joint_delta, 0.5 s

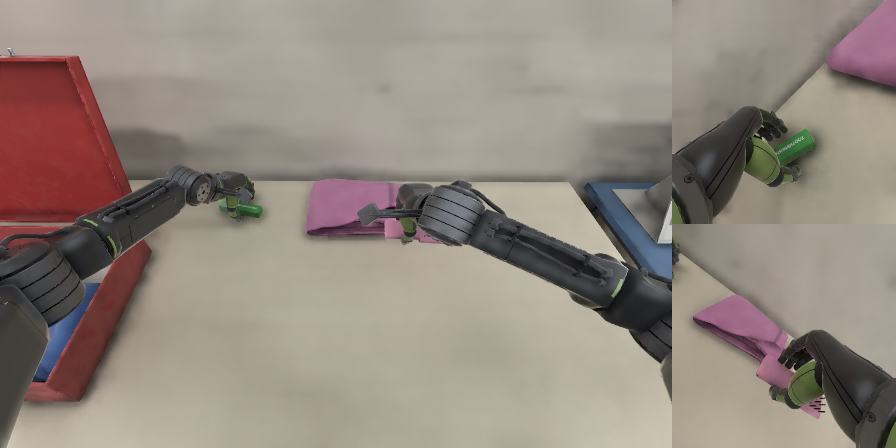R joints 54 39 -65 115 22 -82 66, 525 -131 140, 18 0 -98, 98 -1 18, 34, tips 15 18 124, 21 68 126, 4 68 125, -12 72 121, -28 65 109. L joints 64 30 -77 50 63 -31 12, 695 238 24, 14 -3 -99, -96 24 -14, 56, tips 15 -12 124, 21 -82 125, 4 -82 125, -12 -83 121, -28 -85 109. Torso joints 427. Base. Head 0 48. Camera 103 0 615, 67 0 -74, 0 -100 0

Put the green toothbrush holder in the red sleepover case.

R500500500500500500500485t500524494i499486496m500492498r500497499l500499500 L500499500498501501498482t500491500i500510500m500510500r500510500l500512500 B500500500
